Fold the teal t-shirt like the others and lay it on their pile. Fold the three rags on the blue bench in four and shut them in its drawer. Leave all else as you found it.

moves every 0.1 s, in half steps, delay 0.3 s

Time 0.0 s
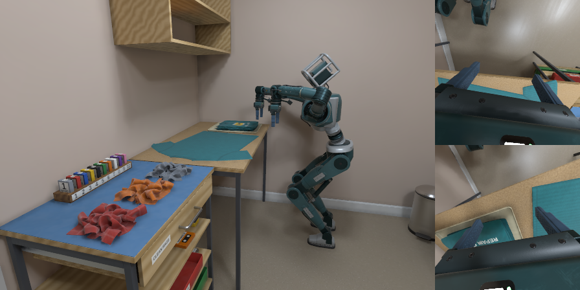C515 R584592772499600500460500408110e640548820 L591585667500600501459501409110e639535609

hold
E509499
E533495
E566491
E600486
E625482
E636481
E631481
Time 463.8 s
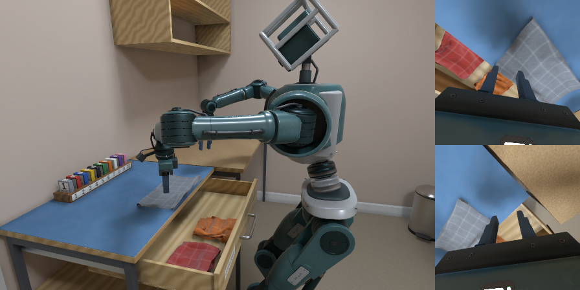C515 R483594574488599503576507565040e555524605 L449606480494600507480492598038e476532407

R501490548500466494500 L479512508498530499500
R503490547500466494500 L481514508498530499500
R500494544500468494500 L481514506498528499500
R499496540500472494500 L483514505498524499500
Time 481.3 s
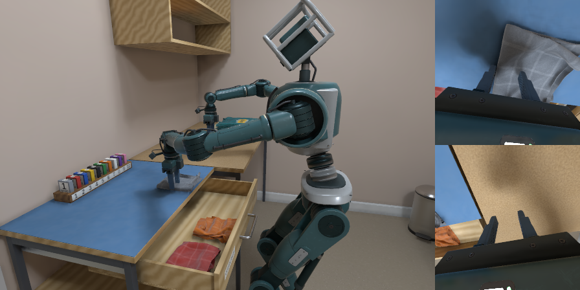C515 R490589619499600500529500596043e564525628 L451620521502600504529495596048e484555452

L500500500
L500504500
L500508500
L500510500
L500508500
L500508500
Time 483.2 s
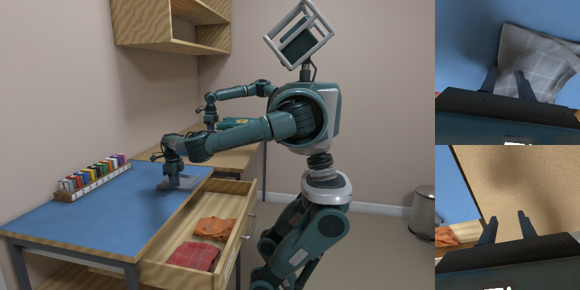C515 R490589619499600500529501596043e564525628 L451624522501600505529495596038e485557453

L501510504
L502510501500500500495
L503508503
L501508502499498498494
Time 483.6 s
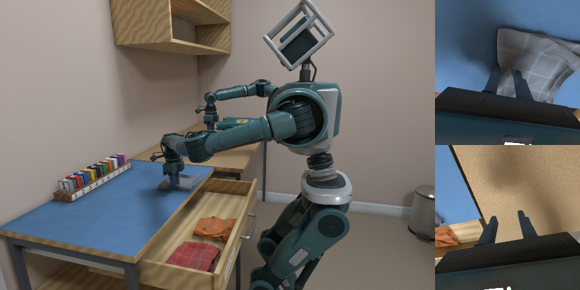C515 R490589619499600500529500596043e564525628 L452624523502600506529494596029e485557453

L501510504
L502510501500500500495
L502510501
L503508503500500500494
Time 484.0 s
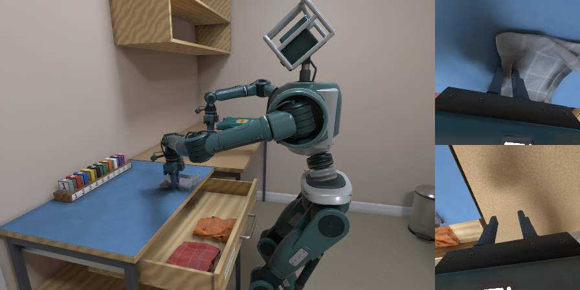C515 R490589619499600500529500596043e564525628 L452624524502600506528493596019e485557454

L504510505
L504510507499500498495
L504508507
L504508507
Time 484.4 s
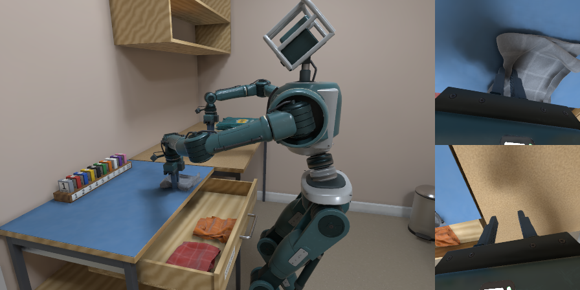C515 R490589619499600500529500596043e564525628 L452624525502600507528493596012e485557454

L507510508
L507508508
hold
hold
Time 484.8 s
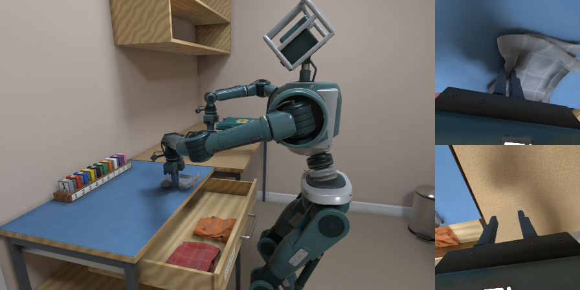C515 R490589619499600500529500596043e564525628 L452624525502600506528494596007e485557455

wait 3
L506506505
L506502505
L504500505
hold
L503498503
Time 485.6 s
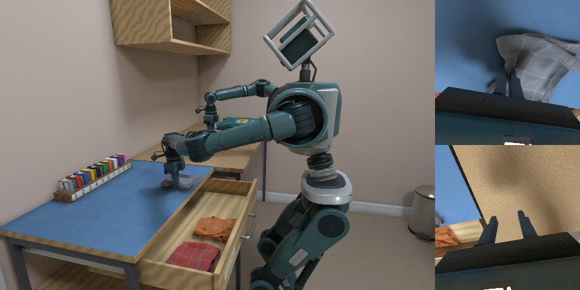C515 R490589619499600500529500596043e564525628 L452624526502600506528494596007e485557455

hold
L501498502500500500495
L500500500
hold
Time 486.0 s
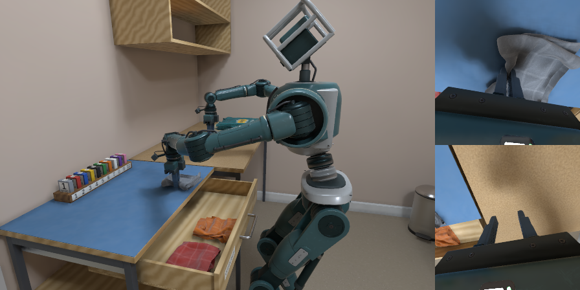C515 R490589619499600500529500596043e564525628 L453623526502600506528493596006e485557456

hold
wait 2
L501494502
L501488502502500499500
L501478504
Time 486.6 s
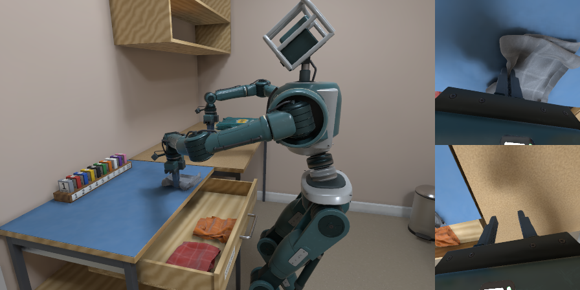C515 R490589619499600500529500596043e564525628 L453623526502600506528493596003e485557455

L501472504
L502466506
L502466506502500499500
L502466506
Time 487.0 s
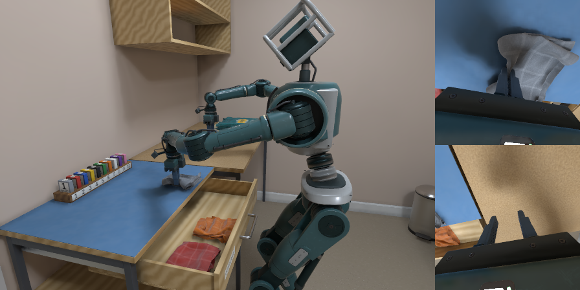C515 R490589619499600500529500596043e564525628 L453621527502600507528492596003e485556455

L502468506
L502476506
L501484504500502500500
L501492502
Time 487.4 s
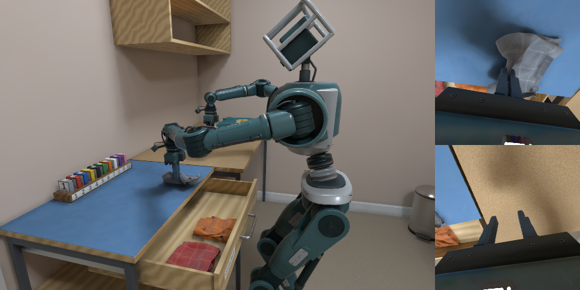C515 R490589619499600500529500596043e564525628 L453613528503600508528491595003e484553455

L500496500
hold
hold
hold
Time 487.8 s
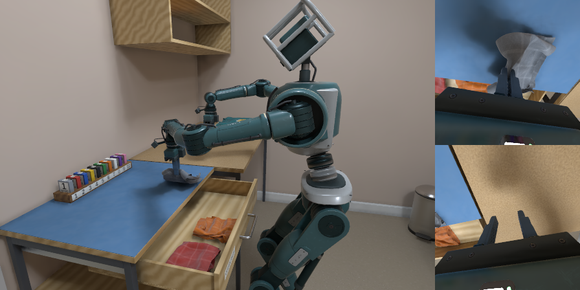C515 R490589619499600500529500596043e564525628 L454610529503600508529491595003e484552455

hold
hold
hold
L499500498
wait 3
L501488504502500499500
L502474506504500499500
L503458512504498499500
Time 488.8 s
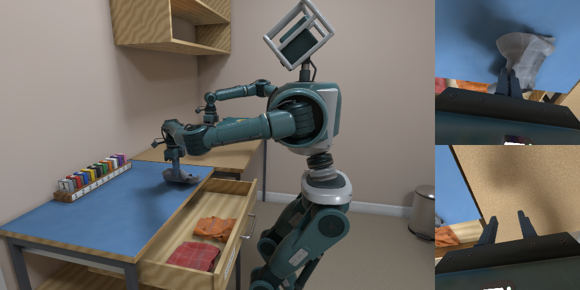C515 R490589619499600500529500596043e564525628 L454610528503600508529491595003e483552455

L506450515504498499500
L512442519506500498500
L515440523508500498500e496470501
L526440524508500498500
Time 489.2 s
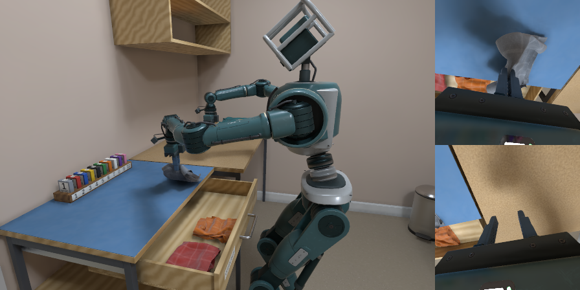C515 R490589619499600500529500596043e564525628 L454603530503599511528489595003e483550455

L538442524508500498500
L548454523510500497500
L554468522512500497500
L560484520511500495500
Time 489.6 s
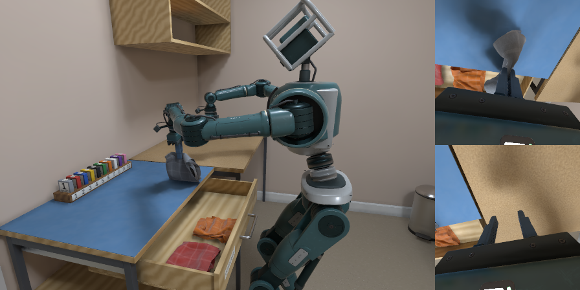C515 R490589619499600500529500596043e564525628 L457592534504599515528484595003e482544455

L562492521511500495500
L566498520509500495500
L570498519510500497500
L572500519512500497500
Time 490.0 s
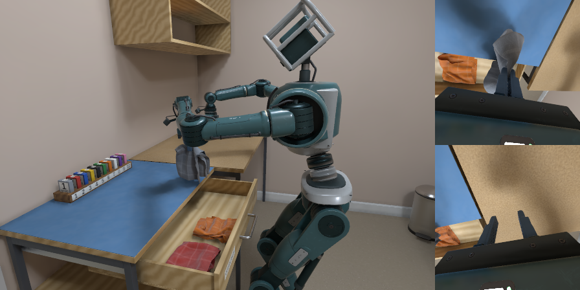C515 R490589619499600500529500596043e564525628 L468585539506597522528477593003e482544453

L572500519512500497500
L570502519511502495500
L571506521511502495500
L571512523512500497500e504516505
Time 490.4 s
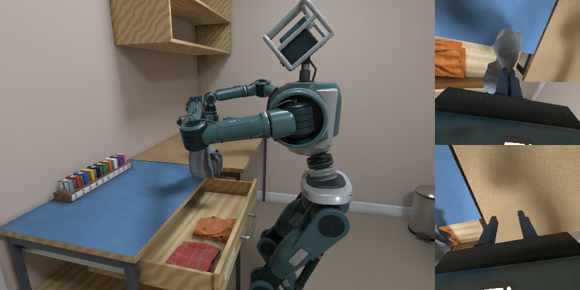C515 R490589619499600500529501596043e564525628 L483584543508595530527469591003e482547452

L571520523513500496500
L562524521513500496500
L551530518511500495500
L538538516509500495500
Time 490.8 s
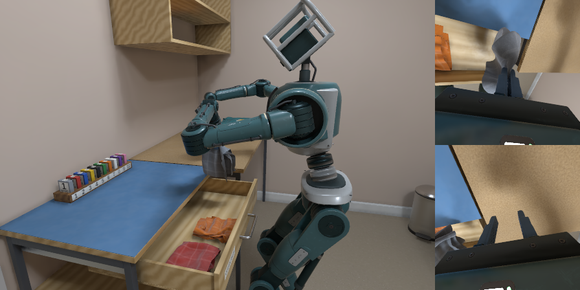C515 R490589619499600500529500596043e564525628 L500586548511592538526460588003e483551453

L529544514510500497500
L518540511508500498500
L510532507506500498500
L503518503
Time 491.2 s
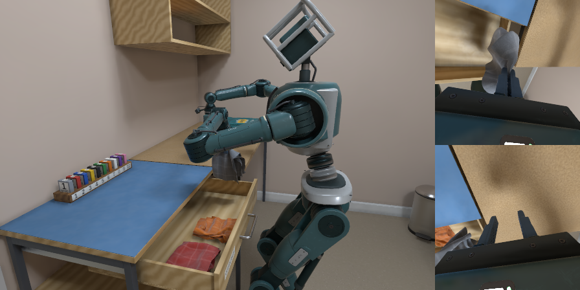C515 R490589619499600500529500596043e564525628 L510593552514588545525453585003e485557454

hold
hold
hold
hold
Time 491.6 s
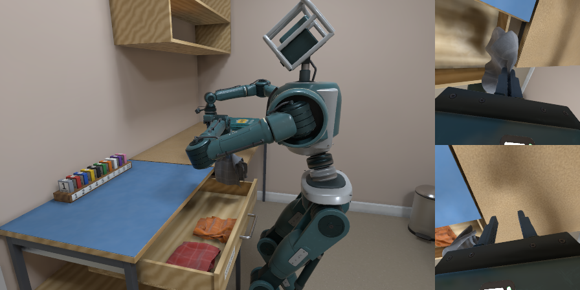C515 R490589619499600500529500596043e564525628 L512599553515586548525450583003e487562454

hold
hold
hold
hold
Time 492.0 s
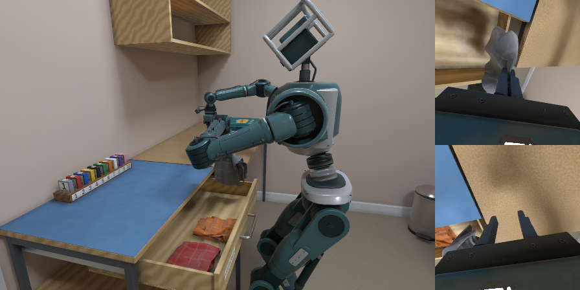C515 R490589619499600500529500596043e564525628 L512599553514586548525450583003e487562454

hold
hold
L502508501
L505520503
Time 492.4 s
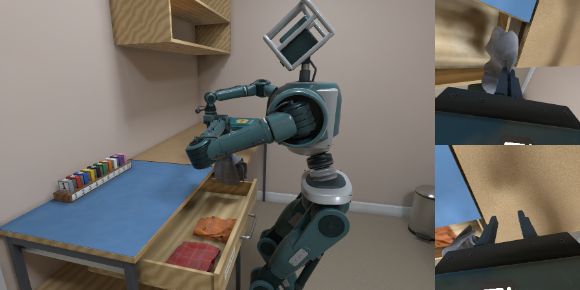C515 R490589619499600500529500596043e564525628 L512599553514586548525450583003e487562454

L505532503
L505540503
L505548503
L503554503
L501554502
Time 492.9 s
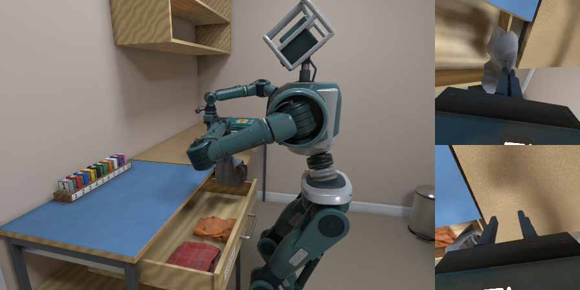C515 R490589619499600500529500596043e564525628 L512603554514587548525450583003e487564454

L499552496
L494548481
L491540467
L487530456498500501500
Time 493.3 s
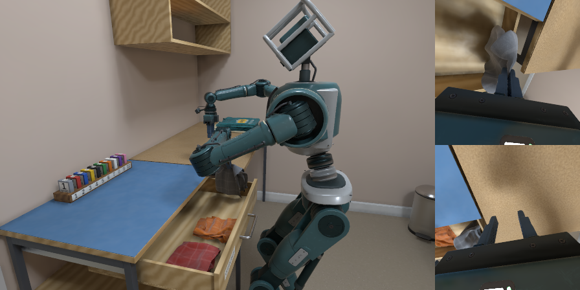C515 R490589619499600500529500596043e564525628 L513612554514587548525450583003e490569453

L486522452
L485518450498500501500
L485520450496500501500
L486524452496500501500
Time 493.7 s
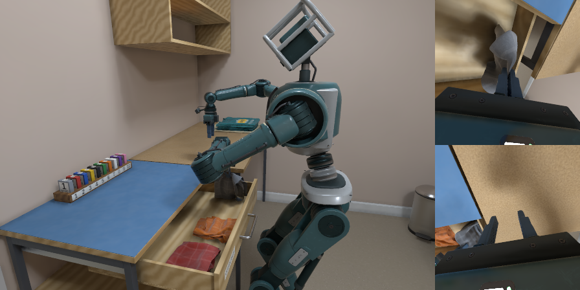C515 R490589619499600500529500596043e564525628 L511622548514587548525450583003e491573447

L487530454496500501500
L488532458496500501500
L488534460496500501500
L489538462494500502500
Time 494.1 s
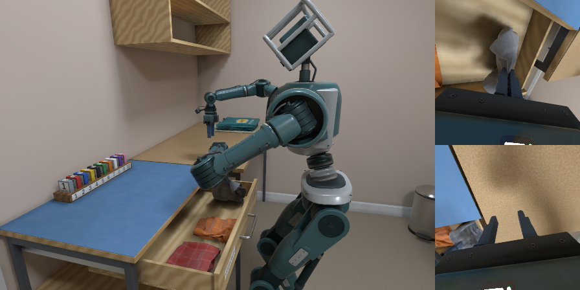C515 R490589619499600500529501596043e564525628 L508626539513588546525452584003e492573437

L489542464494500502500
L491544467494500502500
L491546469494500502500
L492544473492500502500
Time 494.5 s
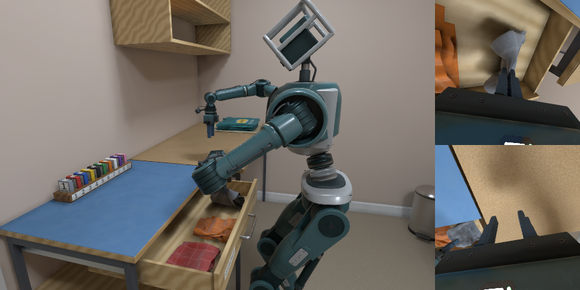C515 R490589619499600500529501596043e564525628 L505634529513590543526455586003e493574430

L494538479492500502500
L493530483
L497522488496500501500
L498512494
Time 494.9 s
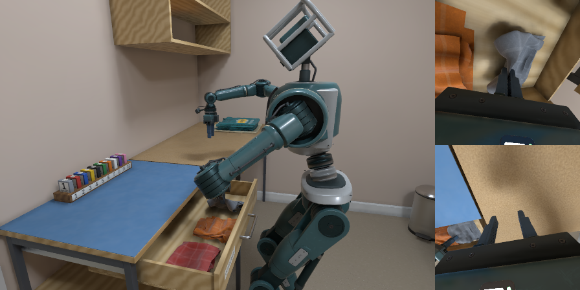C515 R490589619499600500529500596043e564525628 L504644522512592539527460588003e495575427

L500504500
hold
L500500500
hold
